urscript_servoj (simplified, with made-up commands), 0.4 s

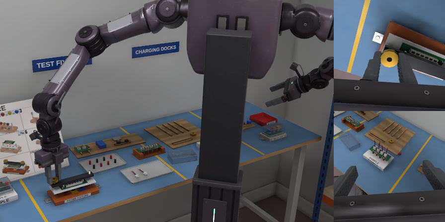R joints 1 82 -43 120 -20 21 -158, 347 -154 280, 21 83 -52, 97 -10 22, 110. L joints -22 69 -125 60 53 -2 -11, -202 572 86, -1 -1 -100, 89 -46 0, 27. Torso joints 930. Base. Camera -1461 -111 922, 90 20 -38, 23 -97 2
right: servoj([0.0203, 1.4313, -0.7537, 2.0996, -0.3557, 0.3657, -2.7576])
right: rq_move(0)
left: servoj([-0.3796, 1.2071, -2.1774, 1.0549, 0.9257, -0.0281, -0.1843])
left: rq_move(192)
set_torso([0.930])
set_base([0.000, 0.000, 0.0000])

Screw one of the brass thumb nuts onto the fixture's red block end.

right: servoj([0.0208, 1.4284, -0.7542, 2.0986, -0.3575, 0.3638, -2.7591])
left: servoj([-0.3750, 1.2025, -2.1815, 1.0446, 0.9242, -0.0311, -1.0155])
left: rq_move(211)
